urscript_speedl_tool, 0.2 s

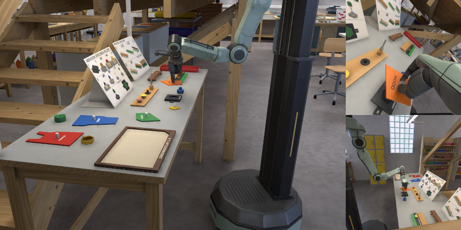R 5 467 1771, 1 100 1, 9 -2 100, 1, tips 20 42 148, 21 70 150, 8 55 76, -14 51 67. Base. Camera 585, 0 36 93, 100 0 0

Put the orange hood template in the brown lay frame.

speedl(in_tool([0.000, 0.000, 0.000, 0.00, 0.00, 0.00]), a=5)
rq_move(255)
set_thumb([0.000, 0.000, 0.000])
set_index([0.000, 0.000, 0.000])
set_middle([0.000, 0.000, 0.000])
set_ring([0.000, 0.000, 0.000])
set_base([0.000, 0.000, 0.40])
